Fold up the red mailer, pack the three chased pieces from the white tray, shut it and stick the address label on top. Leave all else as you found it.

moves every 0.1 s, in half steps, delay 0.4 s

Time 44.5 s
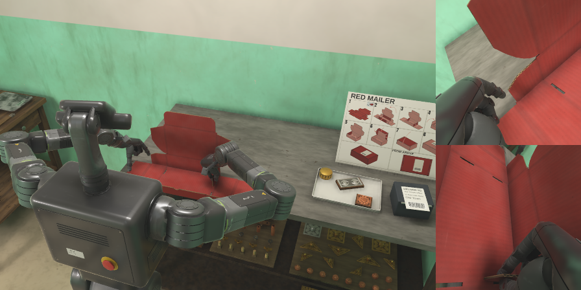C537 R492769554510599512429499571000t509531622i519539621m507545563r490543556l478542550e545714466 L417764578517598489446500416072t515513623i516395624m506456574r491459566l478461559e330702521

hold
L501500503
L503502503
hold
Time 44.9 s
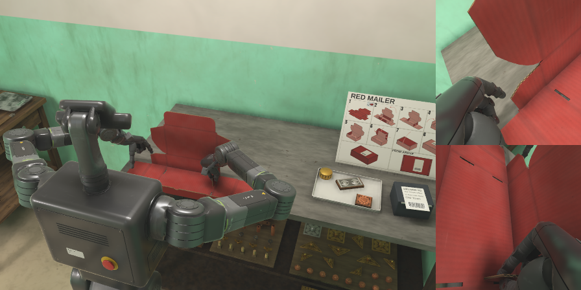C537 R492769554510599512429499571000t509531622i519539621m507545563r490543556l478542550e545713466 L418764580517598488445500417072t515513623i516395624m506456574r491459566l478461559e332701522

hold
hold
hold
hold
hold
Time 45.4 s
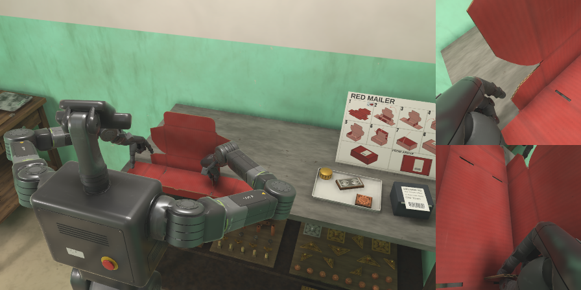C537 R492769554510599512429499571000t509531622i519539621m507545563r490543556l478542550e545713466 L418764581517598489445500417072t515513623i516395624m506456574r491459566l478461559e333702523

hold
hold
hold
hold
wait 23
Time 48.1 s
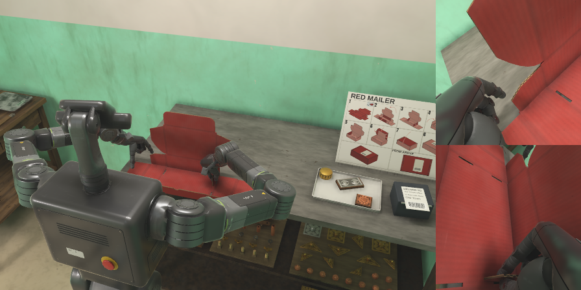C537 R492769554510599512429499571000t509531622i519539621m507545563r490543556l478542550e545713466 L418764581517598489445500417072t515513623i516395624m506456574r491459566l478461559e333702523

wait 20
R504520495495498502500 L509498484500506500500
R504520495491498505500 L518498466500510500500
R503520497491498507500 L519500454500496500500
R503520497491500507500 L517500449499480502500
R504518495493500506500 L526500452500472500500
